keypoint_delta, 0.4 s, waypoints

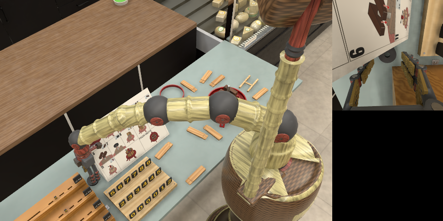R -444 1350 753, -5 100 -5, 70 0 -72, 72. Base. Camera 1415, -4 76 65, 100 5 0

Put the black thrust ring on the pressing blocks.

R498545500522500478480500521
